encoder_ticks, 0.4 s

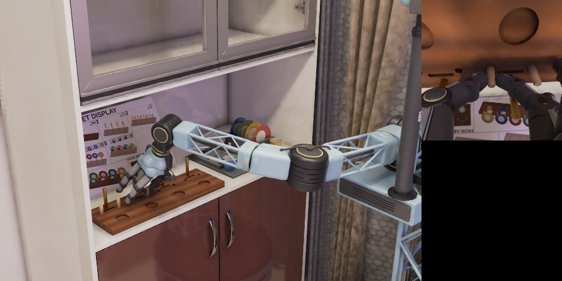R joints -92 88 -97 69 83 73 -65, 610 729 56, 43 5 -90, 1 100 6, 8, tips 0 -17 175, 30 95 176, 0 14 178, -30 95 177. Torso joints 464. Camera -949 1700 970, 72 -58 -37, -63 -77 -1
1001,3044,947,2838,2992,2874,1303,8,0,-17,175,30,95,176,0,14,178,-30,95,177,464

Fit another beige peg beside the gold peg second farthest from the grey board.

1001,3044,948,2837,2993,2874,1303,13,0,-21,175,30,98,174,0,19,178,-30,97,175,464
